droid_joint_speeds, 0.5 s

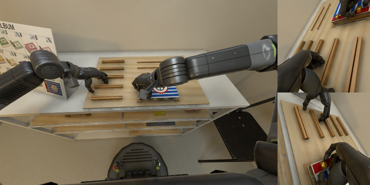R joints 119 37 -108 131 66 -55 63, 399 -37 893, 0 -2 -100, 76 65 -1, 18, tips 16 23 106, 20 69 108, 7 43 69, -10 41 60, -22 40 55. L joints 76 62 -62 120 78 -65 11, 460 187 883, 1 0 -100, -70 71 -1, 69, tips 15 -5 124, 21 -89 125, 5 -89 125, -13 -89 122, -27 -92 108. Torso joints 199. Base. Head -3 47. Camera 140 -4 1272, 57 -4 -82, -5 -100 1

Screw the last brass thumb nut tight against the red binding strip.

[-0.21, 0.08, 0.22, -0.41, 1.27, 0.18, -2.34, 0.84, 0.001, 0.003, 0.000, -0.003, -0.002, 0.000, 0.000, 0.002, 0.005, 0.000, -0.002, 0.007, 0.001, -0.003, 0.009, 0.02, 0.00, 0.03, 0.01, 0.02, -0.03, 0.01, 0.28, 0.000, 0.000, 0.000, 0.000, 0.000, 0.000, 0.000, 0.000, 0.000, 0.000, 0.000, 0.000, 0.000, 0.000, 0.000, -0.010, 0.000, 0.000, 0.000, 0.00, 0.00]
